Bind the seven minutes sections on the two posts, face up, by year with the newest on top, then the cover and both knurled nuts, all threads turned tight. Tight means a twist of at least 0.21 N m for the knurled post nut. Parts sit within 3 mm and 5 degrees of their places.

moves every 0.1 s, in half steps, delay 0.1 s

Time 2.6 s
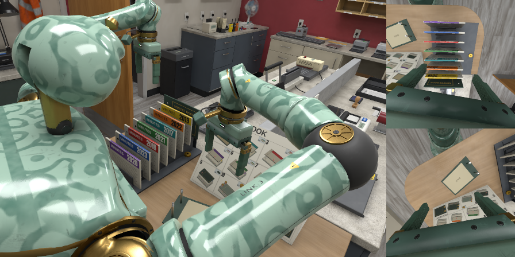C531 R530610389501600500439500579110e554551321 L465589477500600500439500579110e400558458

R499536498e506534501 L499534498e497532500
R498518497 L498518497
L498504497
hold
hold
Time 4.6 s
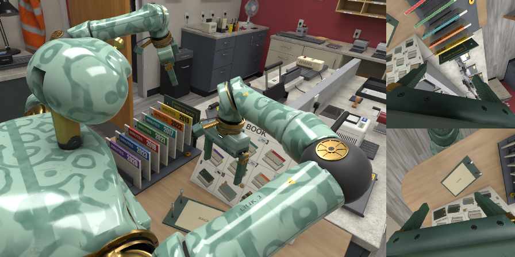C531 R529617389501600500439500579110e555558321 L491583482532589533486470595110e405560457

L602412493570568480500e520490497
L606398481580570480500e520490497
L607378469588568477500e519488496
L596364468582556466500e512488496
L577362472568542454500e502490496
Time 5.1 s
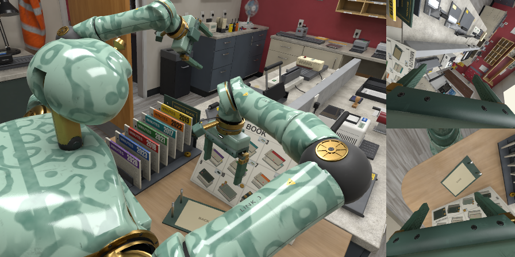C531 R529617389501600500439500579110e555558321 L518557478571550550523417551110e411556456

L557364469559536448500e496492495
L544380465554534452500e497500500
L537406462550532457500e501508504
L531440462546532465500e504516509
L526468458544534475500e506520511
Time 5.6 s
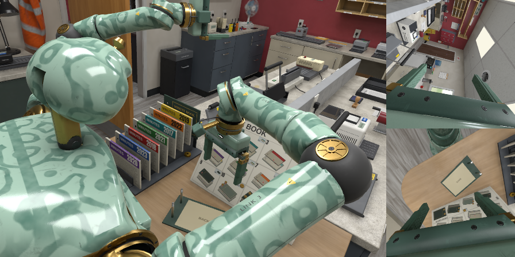C531 R529617389501600500439500579110e555558321 L532528470593494535494400500110e412554455

L521486452542534483500e507522512
L516504445542536489500e507524512
L513522440541536494500e506522511
L512538443538534501500
L507550447536532508500
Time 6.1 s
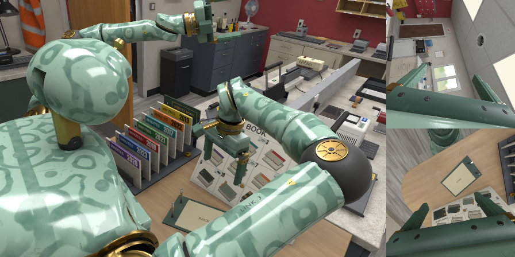C531 R529617389501600500439500579110e555558321 L538528457597478499479408467110e413559457

L504556452533530510500e503516508
L500562457530528513500e503516508
L498564467526524515500e505514506
L495560474524520515500e504512505
L496554478521516514500e502508503
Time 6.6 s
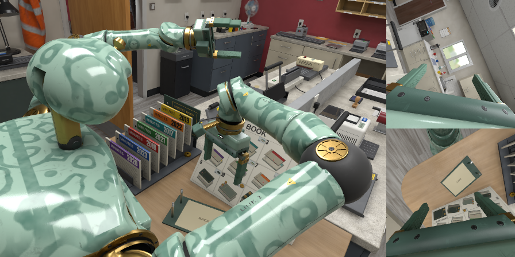C531 R529617389501600500439500579110e555558321 L538544446595492471478418448110e415563459

L495548484515514514500e502508503
L496538488511510512500
L495528494509506508500
L496516495506504505500
hold
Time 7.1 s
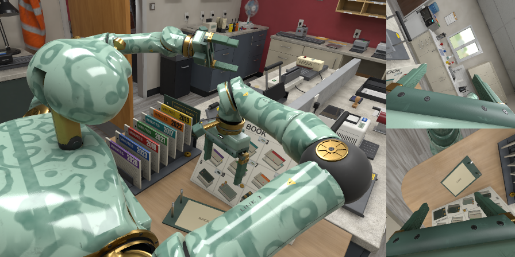C531 R529617389501600500439500579110e555558321 L537554443592505462480423440110e415564460

hold
hold
R499500498498502504460 L496504501504502502460
R499500498497506510460 L488510504508506504460
R499502498495512516460 L477520510514510509460
R499506498494516525464 L466532515521516514462
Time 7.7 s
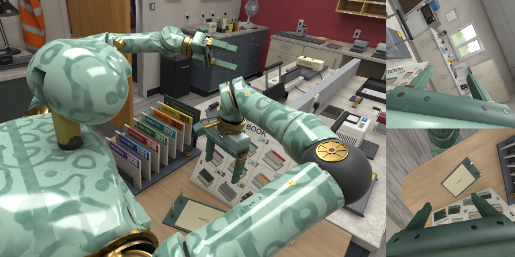C531 R529617389497600499441499581080e556559321 L536556443591508460480424438070e414564460

R499508498490522533500 L456542521529522518500
R499508498487526540500 L448552527534524522500
R497508500487528542500 L444554529536526525500
R497508500487530545500 L440558530539528528500
R499506498487530545500 L440558530540528527500
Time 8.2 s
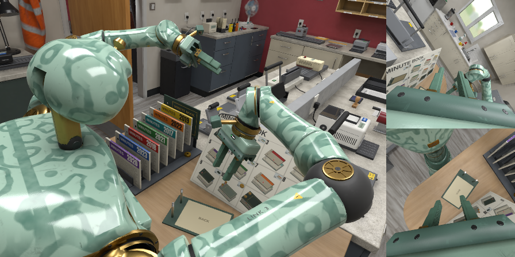C531 R529619389467594493460493591044e560568321 L525567449580534450479439424032e412563459

R499506498487528542500 L438556531539528526500
R498504501487528542500 L440556533539528526500
R500504503487528542500 L438554534539528526500
R501504502487528545500 L438556534540528527500
R501502502488528544500 L438556534540528527500
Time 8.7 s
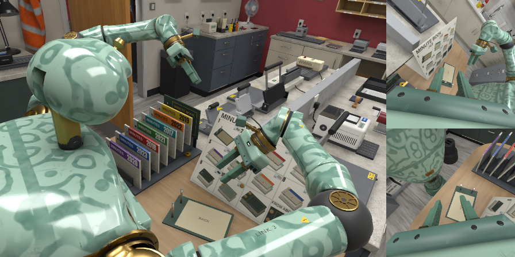C531 R529621389432573496488495599044e564581318 L509582458555568451470462413032e412560458

R502502503487530542500 L439554536540530527500e505492496
R504502505485530544500 L436554538540530527500e503500500
R504502505485528544500 L437552540538528527500e496504501
R505502506488528544500 L437552540540528527500e491504502
R506502505488530544500 L437554540540528527500e488504501
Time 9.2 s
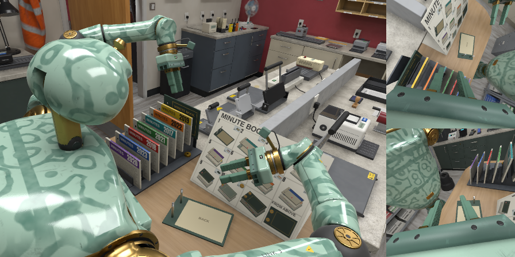C531 R530621390409541509514509599044e567596313 L492596467527591469454484413032e411560458

R506502505488530544500 L439560539539528526500e485512504
R500502507487528545500 L448576534534524522500e483528510
R491500514487526542500 L459588529529520518500e484540515
R468500521490520530500 L474586519518512511500
R448502524495512516500 L488570507509506506500
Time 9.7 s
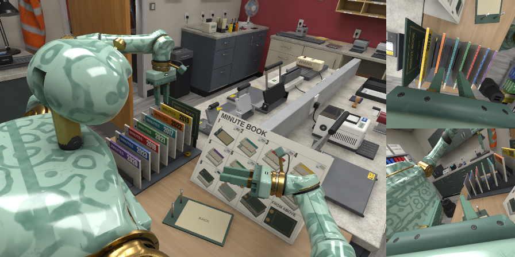C531 R530622393405506531532530590044e567610305 L478615477503600496437499422032e407565460

R452500519 L494550502
R468500511 L497532500
R485500504
L500504497
R499498498
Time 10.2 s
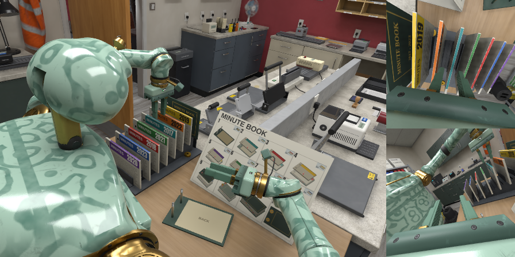C531 R521622397407500536534534588044e566614305 L477627478500600500435500424032e406570461

hold
L500498500
hold
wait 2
L497510500
L497524500
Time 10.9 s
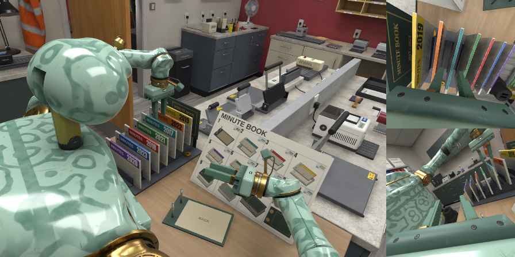C531 R520622397407500536534534588044e566614305 L477627478500600500435500424032e406570461

L496540498498500501500
L496550498
L496544498
L497532500
L499516498
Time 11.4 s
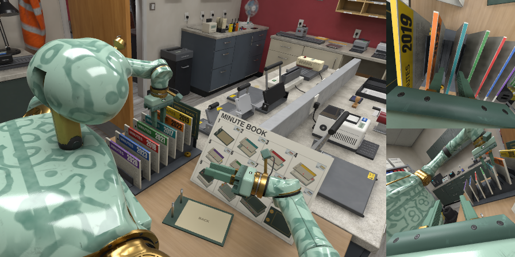C531 R520622397407500536534534588044e566614305 L476638478499600499435499424032e406574462

hold
hold
L499500498500498500468
hold
hold
hold
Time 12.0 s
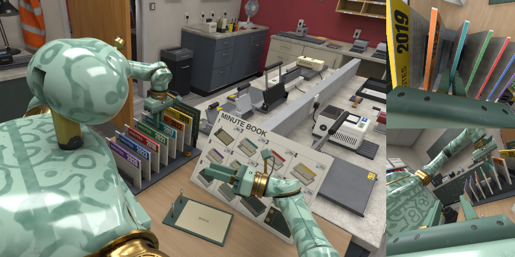C531 R520622397407500536534534588044e566614305 L476639478499600500436499423006e406575462

L499496498
L499488498
L500474500
L500452500
L503430498
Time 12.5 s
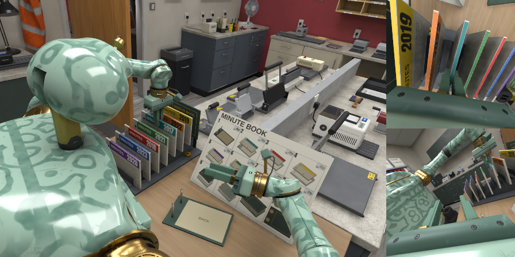C531 R520622397407500536534534588044e566614305 L476636478499600499436499423006e406575462

L512412489
L524404479
L535402466
L539412453498498501500
L534436429494494505500e538456484
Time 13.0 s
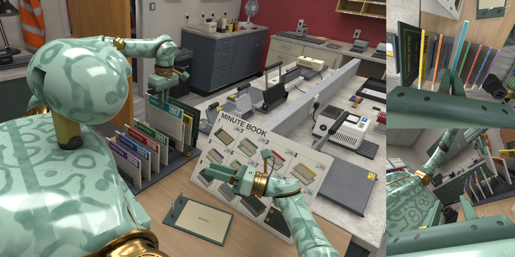C531 R520622397407500536534534588044e566614305 L482613473499600499436499423006e410565460

L526462408489488506500e532466486
L515490394486484508500e525486494
L507508387483482510500
L505518386483482510500
L505518386482482509500
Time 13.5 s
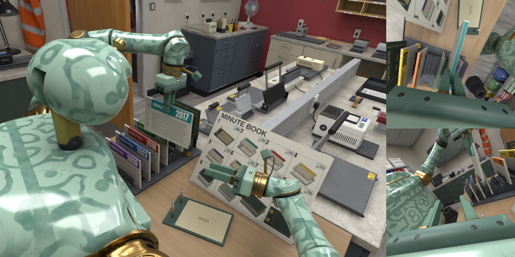C531 R520622397407500536534534588044e566614305 L487607447493599488446486417006e418558457

L503518385482482509500
L506516385482482509500
L520516390482482509500
L534514399484484509500
L548510421489490506500e568502487
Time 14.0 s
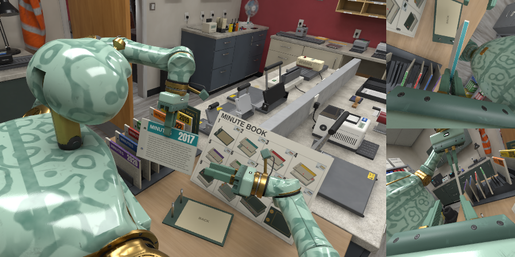C531 R520622397407500536534534588044e566614305 L491612418488595472462470413006e427562458

Re502494499 L555504446494494502500e563496480
L546500468
L531500484
L515500494
hold
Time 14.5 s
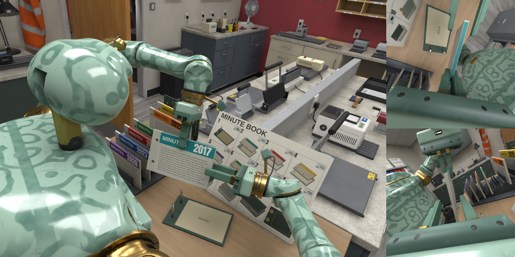C531 R521622397407500536534534588044e566613305 L502613408487594468466466412006e442561454

hold
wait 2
R499504498501502502500
R497508500502502506500
R496514498502504509500
R496516498503506510500
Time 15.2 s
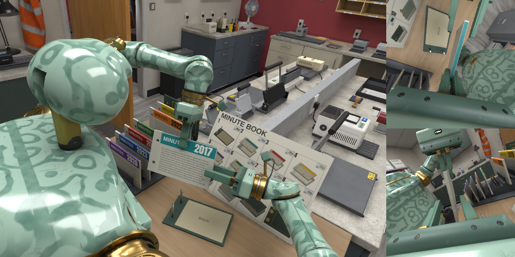C531 R520624397407497537534534588044e566615304 L502613408487594468466466412006e442562454

R496518498504506512500
R496520498506504511500
R496516498504504509500
R496510498503502508500
hold
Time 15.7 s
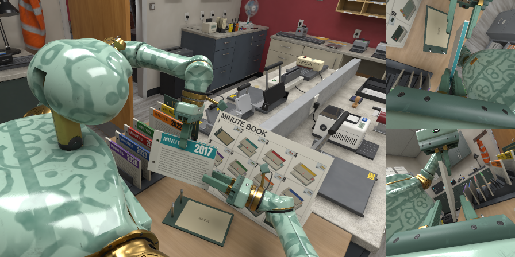C531 R519628396410488541535535587044e564622302 L502613408487594468466466412006e442562454

hold
hold
R499500498500500500460
R499500498500500500460
R500500500500500500467
hold
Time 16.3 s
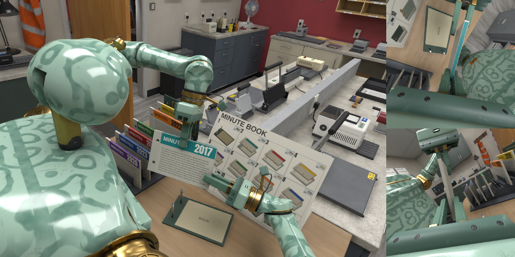C531 R519629396410486541534535587006e563623302 L502613408487594468466466412006e442562454

hold
hold
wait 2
L499500498500500500525
hold
hold
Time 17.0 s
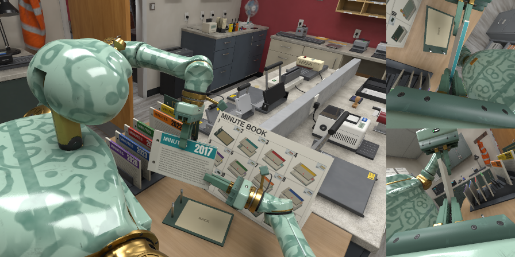C531 R519629396410486541534535587006e563623302 L502613408487594468466466412007e442562454

hold
R502500496 L498492501
R508506491 L501482504
R518516484495502504500 L498468517502502499500
R527526480485502506500 L491456534503504498500
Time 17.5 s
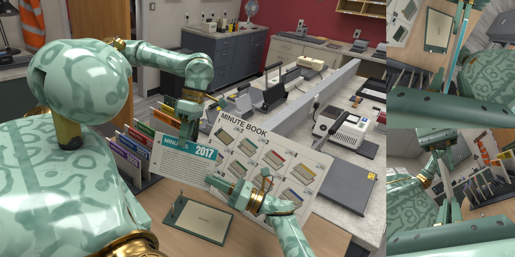C531 R521630395410487541534535587006e563623302 L502611409487594468466466412031e442561454

R530530480473500510500 L474464555506508495500
R525528486461500514500 L448494574511512494500
R520526493452500519500 L431518587514516492500
R518524494447500520500e507480492 L425528589516516491500
R518522491447500520500e508478494 L426532588517516492500
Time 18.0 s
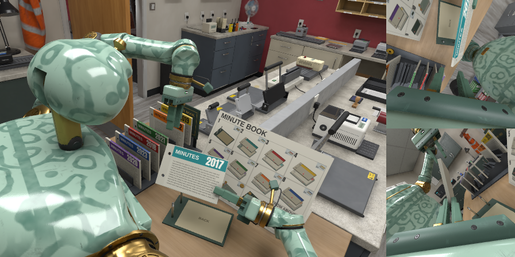C531 R528638392411491545529565570006e564622298 L491608426490597477456475414031e429559457

R518522491450502520500e508482494 L428532587515518494500
R518524491450502520500 L429532586515518494500
R518526491449500519500 L427532585517516492500
R518524491449500519500 L428538584517516492500
R518524491450500520500 L432548579515516494500
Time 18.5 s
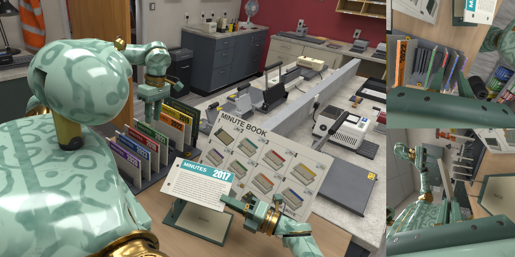C531 R533645389413499549516594530006e566617297 L472616449496600492442491419031e405567460

R517528492456502518500 L447560563512512493500
R514536492465500514500 L466570541509508496500
R509540496477500510500 L481566522
R503534498 L492548506503502500500
R500524500498500501500 L497526500
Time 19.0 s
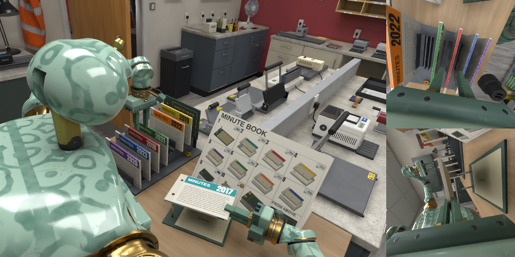C531 R537654388413505549504600498006e566617299 L462632461500600499436499423031e390579459

R499514498
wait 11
R499498498
hold
hold
L500500500
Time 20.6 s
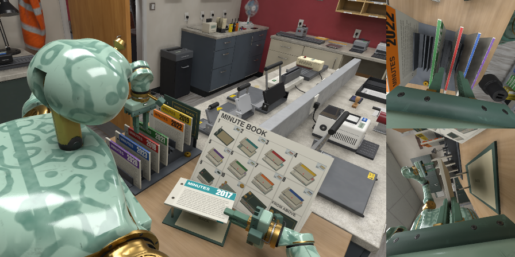C531 R537656388413505549504600498006e565618300 L462634461500600500435500424031e389580459

L500502500
R500502500 L500504500
R500506500 L499506498
R500508500 L499510498
R500508500498502501500 L497510500
R497508500 L498510501
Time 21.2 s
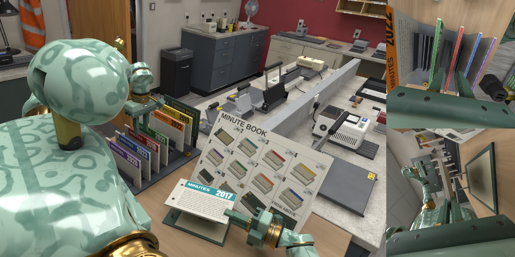C531 R537658388413505549504600498006e565619300 L462636461500600500435500424031e389581459

R499508498 L499510498
R500510500 L499512498
R500510500 L500512500
R500508500 L500510500
R499508498 L499510498
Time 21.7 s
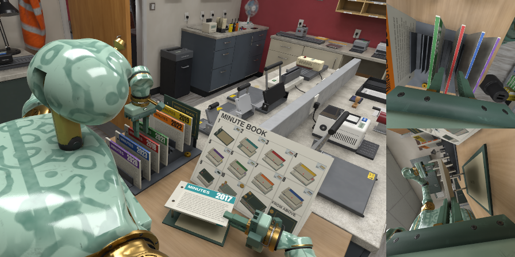C531 R537660388413505549504600497006e564621301 L462639461500600500435500424031e389582459

R499508498 L499510498
R500510500 L497510500
R500510500 L498510501
R497508500 L500510500
R497506500 L499510498
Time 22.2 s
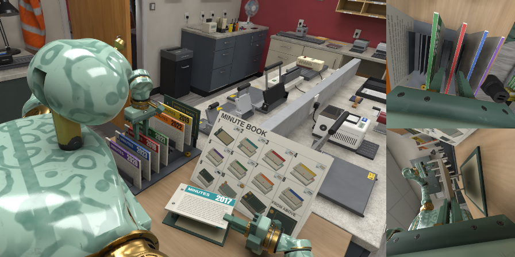C531 R537663388413505549504600497006e564622302 L462642461500600500435500424031e389583459

R500506500 L499510498
R500504500 L499510498
R499502498 L500508500
L500506500
hold
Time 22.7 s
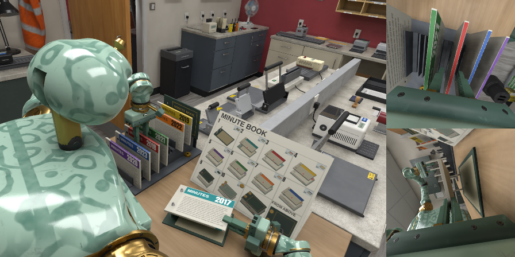C531 R537665388413505549504600497006e563623302 L462645461500600500435500424031e389584459

hold
R500498500
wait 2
R499500498500500500500
R497502500500500497500
R497506500498500494500e504488502
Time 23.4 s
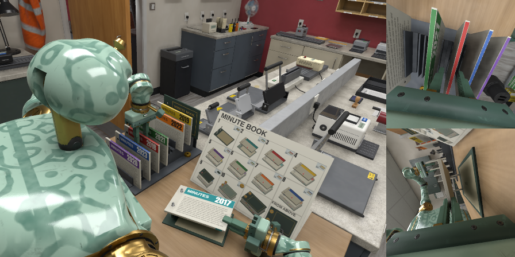C531 R537665388413506549505600497006e563623302 L462645461500600500435500424031e389584459

R498508501497500490500
R498510501496500488500
R497510500496500488500
R497508500497500492500
R497504500499500496510 L499498498500500500468
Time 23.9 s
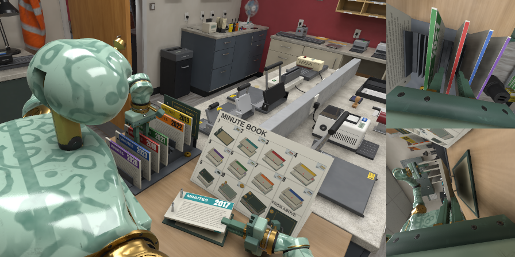C531 R536668388414516549515599494006e564620302 L462645461500600500435500424031e389584459

R497500500499500498508
hold
R500500500500500500500
R502500499
R507498492 L500488500
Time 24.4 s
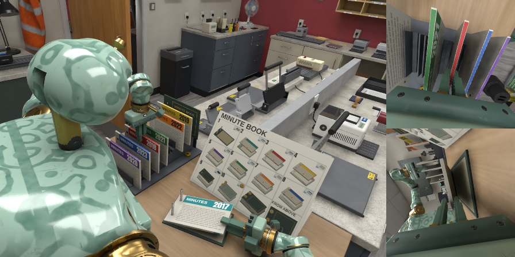C531 R536668388415518549516598493014e565620302 L462645461500600500435500424006e389584459

R516496485 L500474500
R529496476 L499452498
R537490470503500500500 L500430497
R528464474515498496500 L512412489
R509436486527496492500 L524402479
